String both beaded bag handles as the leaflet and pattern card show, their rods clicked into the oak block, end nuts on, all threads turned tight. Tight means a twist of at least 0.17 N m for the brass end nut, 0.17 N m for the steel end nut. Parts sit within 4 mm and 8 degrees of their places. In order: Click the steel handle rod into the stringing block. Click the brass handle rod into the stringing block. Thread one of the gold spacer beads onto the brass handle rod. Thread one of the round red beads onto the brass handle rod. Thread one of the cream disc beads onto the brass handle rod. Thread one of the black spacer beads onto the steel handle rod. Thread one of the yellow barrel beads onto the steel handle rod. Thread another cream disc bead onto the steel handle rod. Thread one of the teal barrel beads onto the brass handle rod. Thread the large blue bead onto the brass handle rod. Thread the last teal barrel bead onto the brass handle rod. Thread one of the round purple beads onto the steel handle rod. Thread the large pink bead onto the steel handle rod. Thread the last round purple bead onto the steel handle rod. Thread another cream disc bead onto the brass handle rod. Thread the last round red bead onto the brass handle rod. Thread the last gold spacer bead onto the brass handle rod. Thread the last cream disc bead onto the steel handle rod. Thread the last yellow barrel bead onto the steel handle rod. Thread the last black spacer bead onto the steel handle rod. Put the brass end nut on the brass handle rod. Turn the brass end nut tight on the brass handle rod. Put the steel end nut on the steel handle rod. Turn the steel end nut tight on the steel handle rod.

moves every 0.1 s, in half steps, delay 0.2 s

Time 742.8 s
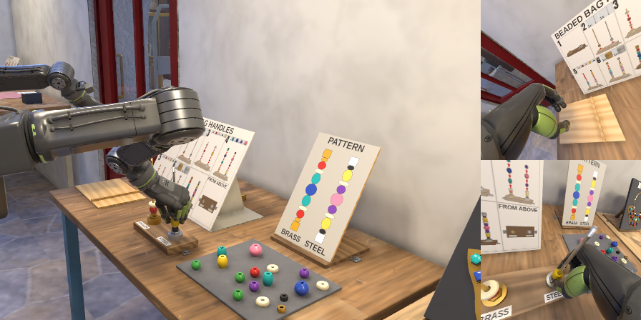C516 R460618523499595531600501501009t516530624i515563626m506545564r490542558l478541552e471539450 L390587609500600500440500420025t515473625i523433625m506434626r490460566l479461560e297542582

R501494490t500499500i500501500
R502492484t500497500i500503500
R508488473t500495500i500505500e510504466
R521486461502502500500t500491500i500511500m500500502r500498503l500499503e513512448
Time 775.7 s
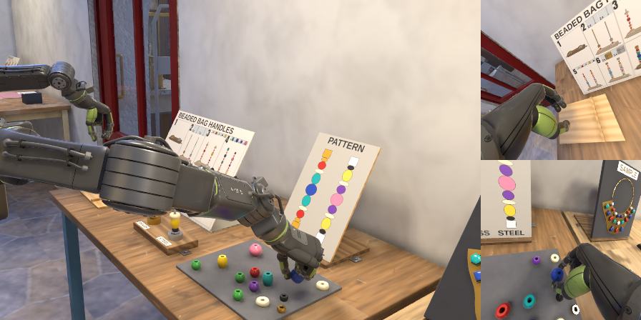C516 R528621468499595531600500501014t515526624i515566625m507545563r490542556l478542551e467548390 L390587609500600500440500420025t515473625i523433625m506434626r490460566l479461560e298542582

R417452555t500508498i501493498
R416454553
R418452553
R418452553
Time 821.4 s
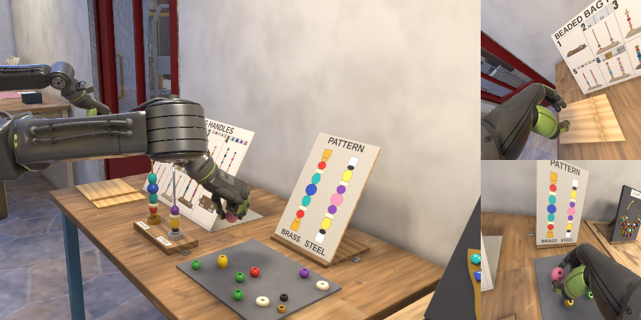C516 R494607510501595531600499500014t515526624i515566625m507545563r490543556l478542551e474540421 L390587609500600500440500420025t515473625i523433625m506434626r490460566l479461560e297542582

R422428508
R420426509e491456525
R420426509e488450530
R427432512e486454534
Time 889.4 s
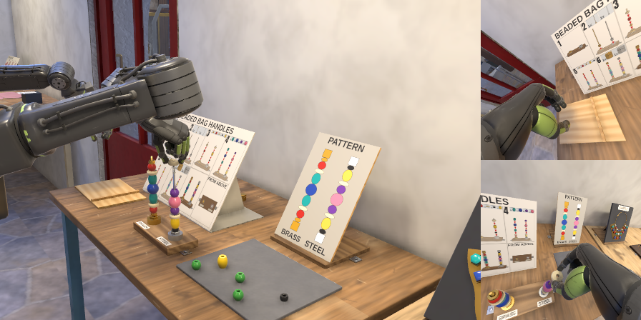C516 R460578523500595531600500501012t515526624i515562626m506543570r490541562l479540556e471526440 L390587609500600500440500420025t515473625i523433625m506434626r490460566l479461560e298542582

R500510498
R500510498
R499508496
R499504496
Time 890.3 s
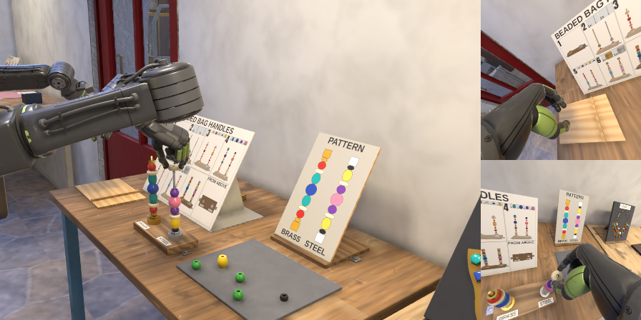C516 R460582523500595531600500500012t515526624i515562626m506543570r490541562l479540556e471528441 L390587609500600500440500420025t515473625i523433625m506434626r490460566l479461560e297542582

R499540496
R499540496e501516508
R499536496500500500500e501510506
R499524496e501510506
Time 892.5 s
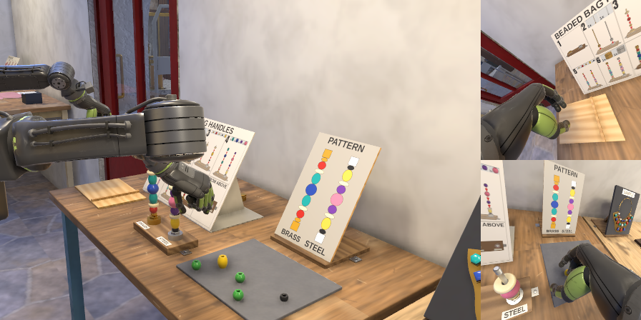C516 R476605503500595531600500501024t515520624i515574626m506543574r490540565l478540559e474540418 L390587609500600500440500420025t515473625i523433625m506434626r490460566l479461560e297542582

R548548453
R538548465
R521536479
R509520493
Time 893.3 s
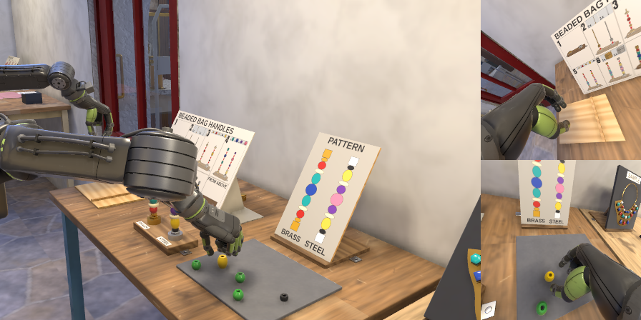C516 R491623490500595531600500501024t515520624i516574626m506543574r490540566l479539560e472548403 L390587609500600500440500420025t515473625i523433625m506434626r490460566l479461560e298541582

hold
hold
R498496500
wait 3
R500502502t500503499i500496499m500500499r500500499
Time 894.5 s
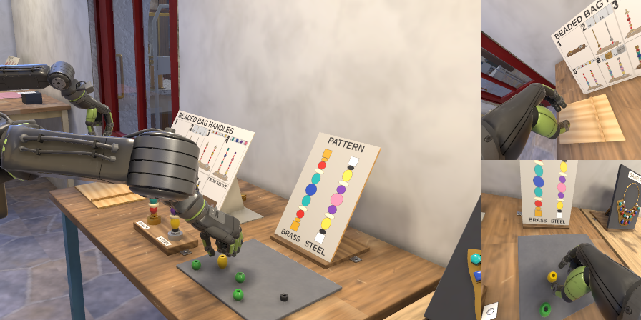C516 R491625492500595531600500501019t515522624i516570625m506543573r490540565l479539558e473549406 L390587609500600500440500420025t515473625i523433625m506434626r490460566l479461560e298541582

R500514500
R498506498t500499500
R498502498
hold
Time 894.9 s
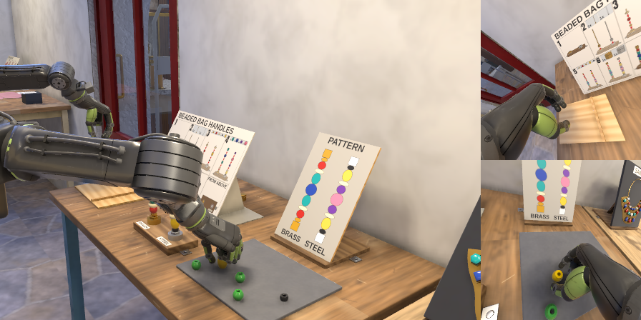C516 R492630493500595531600500500021t515522625i515572626m506543573r490540565l478539559e473552409 L390587609500600500440500420025t515473625i523433625m506434626r490460566l479461560e298541582

hold
hold
Rt500505500i500493499
hold
Ri500494500
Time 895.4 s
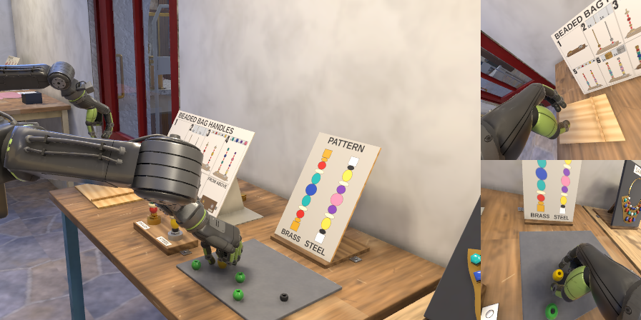C516 R492630493500595531600500500019t515523624i515570626m506543574r490540566l478539559e473552409 L390587609500600500440500420025t515473625i523433625m506434626r490460566l479461560e298541582

Rt500503500i500496500
Rt500503500i501496500
Rt500504500i501495500
Rt500501500i500497500
Rt500504499i500496499
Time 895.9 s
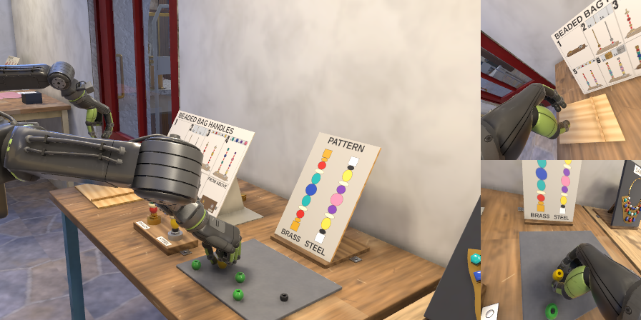C516 R492630493500595531600500500011t515528624i516563625m506544574r490540566l478539559e473552409 L390587609500600500440500420025t515473625i523433625m506434626r490460566l479461560e298541582

Rt501509498i501491497m500500497r500500497l501500498
Rt501513497i502488496
Rm500500497r500500497l501500497
Rt501514496i502488496m500500497r500500497
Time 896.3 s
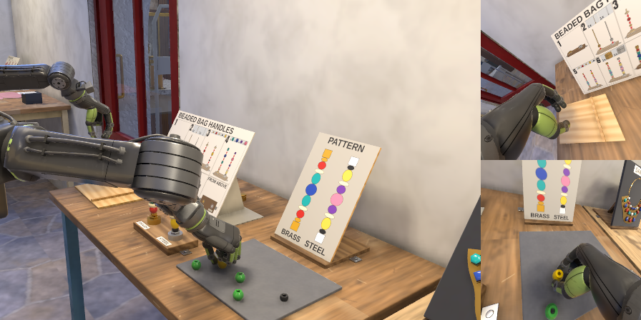C516 R492630493500595531600500500009t515528624i515561625m506544572r490540564l479539558e473552409 L390587609500600500440500420025t515473625i523433625m506434626r490460566l479461560e298541582

Rm500500497r500500497l501500498
Rm500500497r500500497l500500498
hold
Rt501512497i502487496m500500497r500501497l500500498
hold
Rm500500497l500501498
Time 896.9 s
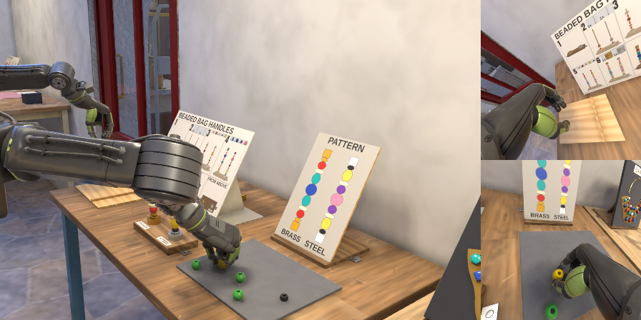C516 R492630493500595531600500500008t516529624i516562625m506544568r490540560l479539554e473552409 L390587609500600500440500420025t515473625i523433625m506434626r490460566l479461560e298541582

hold
R500494498t500511497i501489497m500501498r499501499
R500486498t500510497i501490497m500501498l500501499
R496472501t500509498i501491498r500501499e502482498
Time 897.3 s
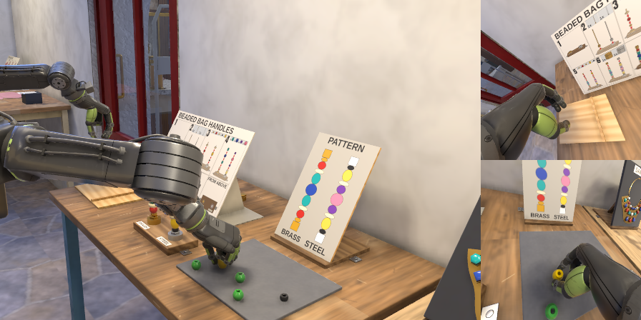C516 R492630493500595531600500500008t516529624i516561625m507544565r490541558l479540552e473552409 L390587609500600500440500420025t515473625i523433625m506434626r490460566l479461560e298541582

R492458503r500501499l500501499
R483444510t501508498
R470432520i502492497r500501499
R459428528m500500501r500501500
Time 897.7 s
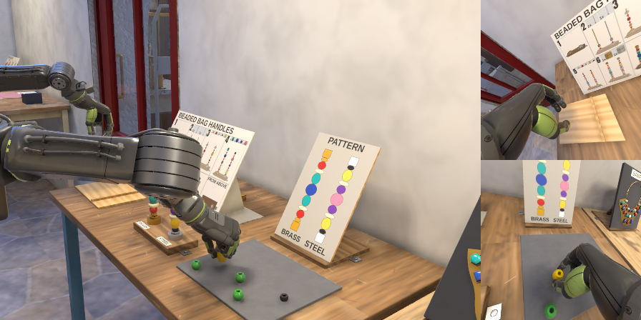C516 R491625494500595531600500501009t515529624i515562626m507545563r490542556l478541551e473549408 L390587609500600500440500420025t515473625i523433625m506434626r490460566l479461560e298542582

R454428532t500508498e504466534
R450424535i500493498e504460542
R450424535e502464544
R450426533e500462542
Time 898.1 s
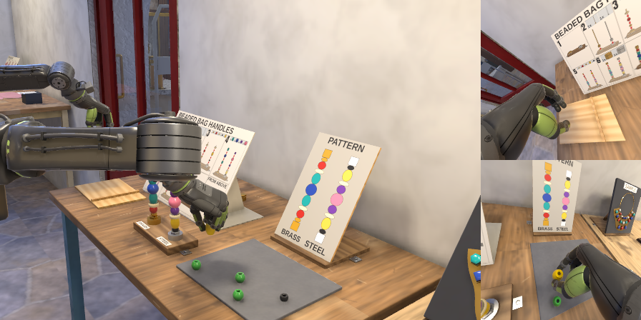C516 R483610499500595531600500500009t515529624i516562625m507545563r490543556l478541551e474543412 L390587609500600500440500420025t515473625i523433625m506434626r490460566l479461560e298542582

R450424533
R450424533
R452424533
R456432534
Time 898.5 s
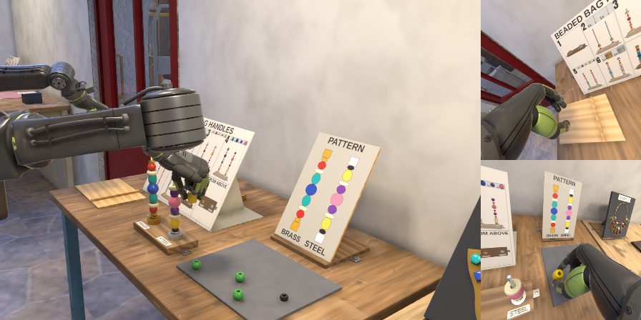C516 R472593507500595531600500500009t515529624i515562625m507545563r490543556l478541551e474534422 L390587609500600500440500420025t515473625i523433625m506434626r490460566l479461560e298542582

R464446533e488462546
R475464527
R488482520t502507498m500500501r500500501l501500501
R495494511
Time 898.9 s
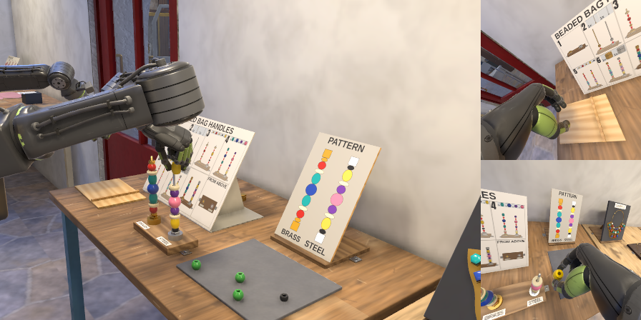C516 R462579515500595531600500500009t515529624i515562625m507545563r490543556l478541551e471526432 L390587609500600500440500420025t515473625i523433625m506434626r490460566l479461560e298542582

hold
hold
hold
hold
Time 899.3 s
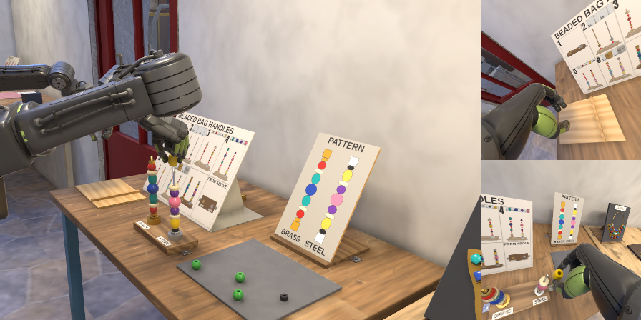C516 R460577518500595531600500500009t516529624i515562625m507545564r490543557l479541552e471524436 L390587609500600500440500420025t515473625i523433625m506434626r490460566l479461560e298542582

hold
R501500496
hold
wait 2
R499498508
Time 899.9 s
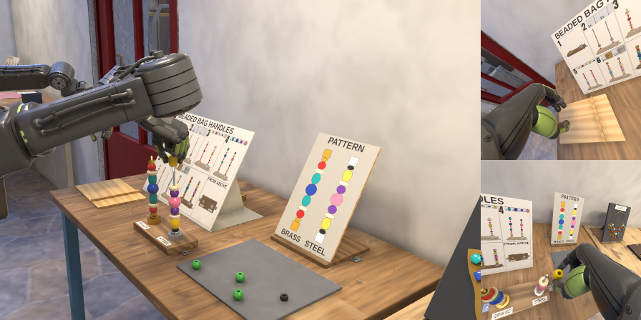C516 R461577518500595531600500500009t516529624i515562625m507545564r490543557l479541552e471524435 L390587609500600500440500420025t515473625i523433625m506434626r490460566l479461560e297542582

R499498520
R497500523
R498500516t499507499
R499502508
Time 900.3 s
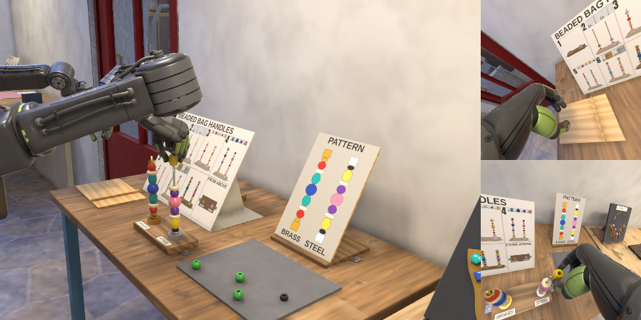C516 R460577521500595531600500500009t516529624i515562625m507545564r490543557l479541552e470524438 L390587609500600500440500420025t515473625i523433625m506434626r490460566l479461560e298542582

R500504502
R500508498
R500510498
R500510498
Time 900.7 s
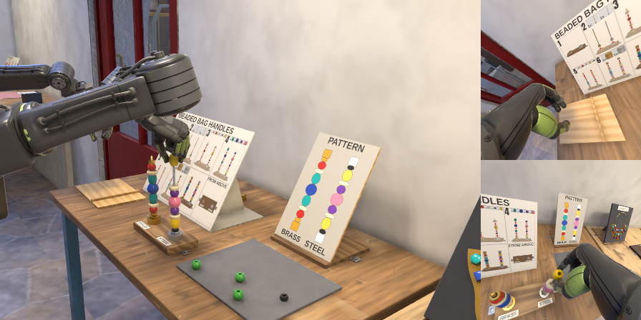C516 R460578523500595531600500500009t515529624i515562625m507545564r490543557l479541552e470525441 L390587609500600500440500420025t515473625i523433625m506434626r490460566l479461560e298542582

R500508498
R499506496
Rt502507498
hold
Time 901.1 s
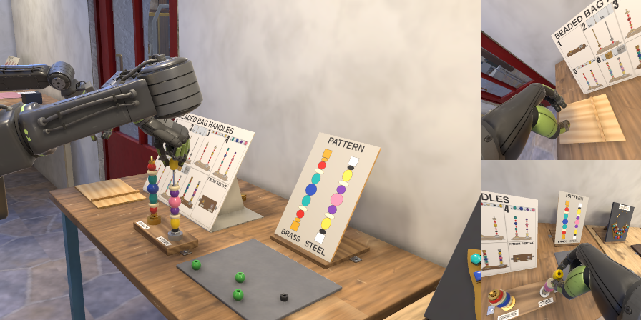C516 R460580524500595531600500500009t515529625i515562625m507545564r490543557l479541552e470526441 L390587609500600500440500420025t515473625i523433625m506434626r490460566l479461560e297542582

hold
R500508498
R500522498
R499536496e503514506
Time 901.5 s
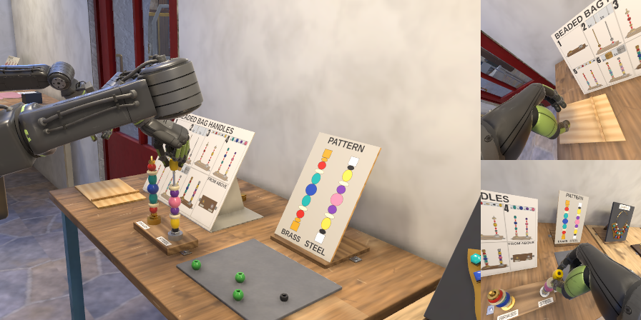C516 R460582523500595531600500500009t516529624i515562625m507545564r490543557l479541552e471527441 L390587609500600500440500420025t515473625i523433625m506434626r490460566l479461560e297542582

R499542496e503514506
R499532496
R500516498
R500504498
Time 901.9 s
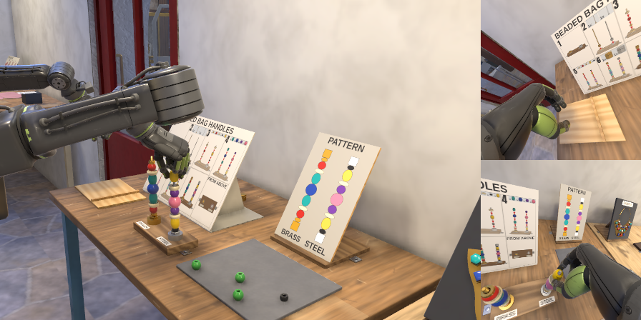C516 R460589523500595531600500500009t516529624i515562625m507545564r490543557l479541552e471529442 L390587609500600500440500420025t515473625i523433625m506434626r490460566l479461560e297542582

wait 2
Rt500504499i501496499
R499496496t501500500i500499500
R501494490t500498500i500502500
R502492484t500496500i500504500
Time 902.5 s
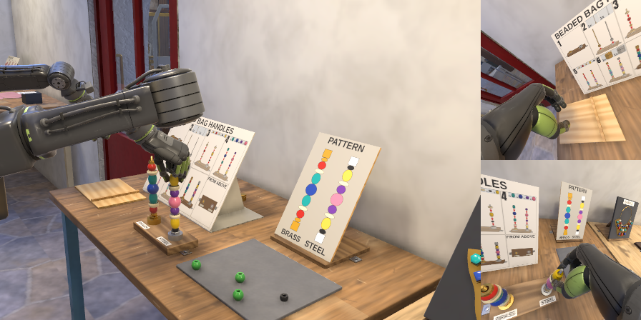C516 R460591523500595531600500500009t516529624i515562625m507545564r490543557l479541552e471530443 L390587609500600500440500420025t515473625i523433625m506434626r490460566l479461560e297542582

R506492469t499493500i499509500m500500502r500500502l500499502
R516494453t499495500m500499505r500498504l500498503
R537506441i500504500m500500504r500500504l501497503
R556520434m500499506r500498505l501498503
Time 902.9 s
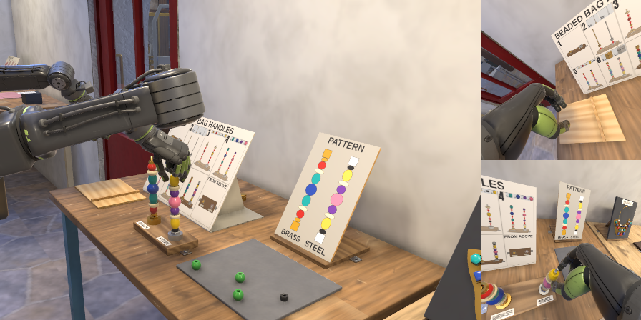C516 R461590520500595531600500500016t516524624i515567626m507545565r490543558l479541552e472530439 L390587609500600500440500420025t515473625i523433625m506434626r490460566l479461560e297542582

R565530429m499499505r500499505e504522405
R569534426t500501500l500500502
R571534426m500500502
R571534426l500500501
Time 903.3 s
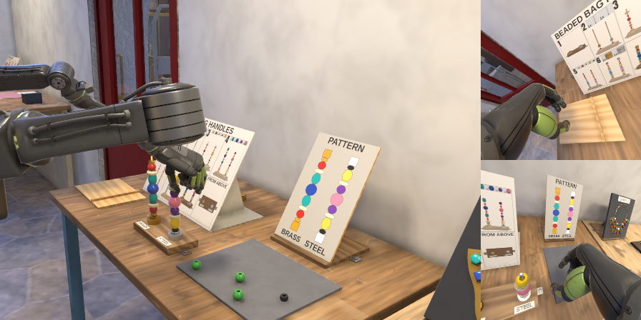C516 R474594504500595531600500501021t515522624i515571626m506543572r490540565l479538557e473536415 L390587609500600500440500420025t515473625i523433625m506434626r490460566l479461560e298542582

R571534428l500500501
R571534428m500500501e474522425
R569534426l500501501e473518431
R571532426
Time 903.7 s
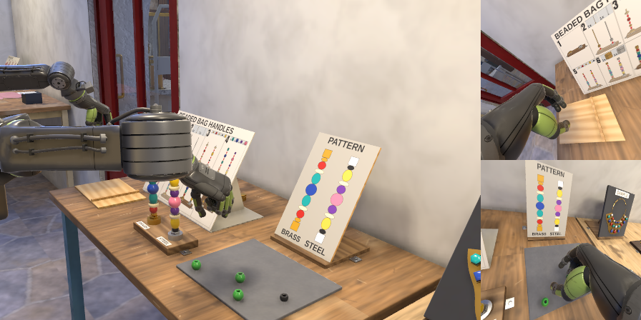C516 R488601490500595531600500501020t515523624i515571626m507543574r490541566l479538558e470542400 L390587609500600500440500420025t515473625i523433625m506434626r490460566l479461560e297542582

R571534428l500501501
R569536428
R569532428
R567532431
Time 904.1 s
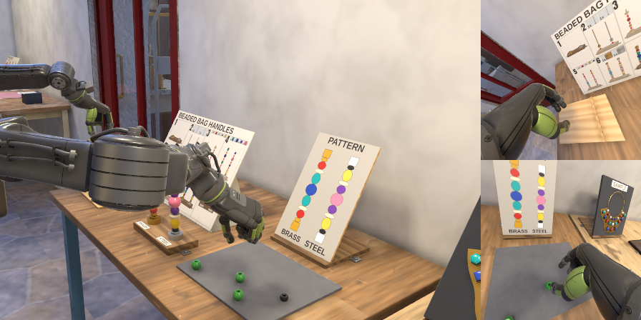C516 R504610475500595531600500501019t515523624i515571626m506543574r490541566l478539559e464546386 L390587609500600500440500420025t515473625i523433625m506434626r490460566l479461560e298541582

R560534438
R550534451
R531528472
R511520490
